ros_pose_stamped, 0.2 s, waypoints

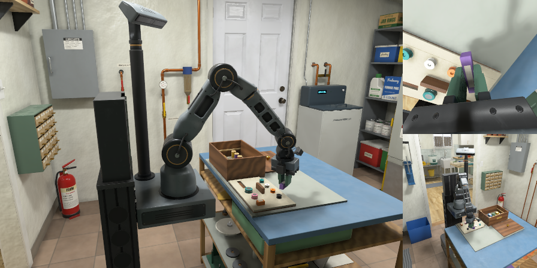R 487 -67 82, 12 8 -99, 57 -82 1, 16. Base. Camera -107 -965 561, 25 93 -26, 96 -26 -1
pose: {position: {x: 0.4873, y: -0.0672, z: 0.0817}, orientation: {x: -0.952, y: -0.299, z: -0.070, w: 0.017}}
gripper: {position: 0.0158}
base: {forward: 0.0000, left: 0.0000, turn_left: 0.000}

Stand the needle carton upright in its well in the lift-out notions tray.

pose: {position: {x: 0.4665, y: -0.0456, z: 0.0837}, orientation: {x: -0.925, y: -0.372, z: -0.066, w: 0.028}}
gripper: {position: 0.0000}
